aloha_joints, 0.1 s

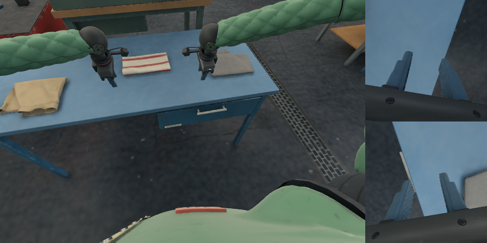R joints 105 49 -122 117 73 -61 -18, 736 -235 989, 26 -1 -96, 96 -1 26, 40. L joints 86 45 -97 111 71 -77 -22, 762 162 999, 22 0 -98, -98 2 -22, 41. Torso joints 767. Base. Head -12 55. Camera 136 -15 1514, 55 -12 -83, -21 -98 0
[1.495, 0.789, -1.684, 1.942, 1.244, -1.351, -0.385, 0.37, 1.829, 0.863, -2.138, 2.034, 1.271, -1.070, -0.307, 0.36, 0.767, 0.000, 0.000, 0.000, -0.209, 0.961]

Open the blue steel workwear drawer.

[1.495, 0.789, -1.684, 1.942, 1.244, -1.351, -0.384, 0.37, 1.780, 0.929, -2.170, 2.131, 0.998, -1.033, -0.167, 0.42, 0.767, 0.000, 0.000, 0.001, -0.208, 0.960]
